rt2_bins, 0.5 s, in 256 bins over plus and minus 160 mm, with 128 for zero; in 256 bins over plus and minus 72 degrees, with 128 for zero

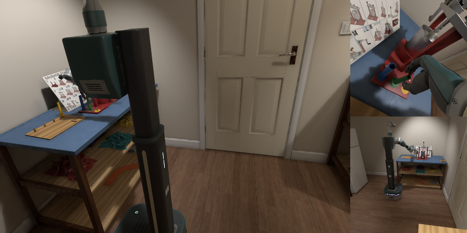R 592 -466 878, 0 -2 -100, 1 -100 2, 26, tips 15 26 124, 23 67 126, 7 68 126, -10 41 64, -22 40 58. Base. Camera -455 698 1349, 29 -86 -43, -96 -29 -7

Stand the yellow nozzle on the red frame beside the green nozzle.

0 151 150 153 129 125 147 183 128 127 128 128 129 128 128 128 128 128 128 129 128 128 128 128 128 128
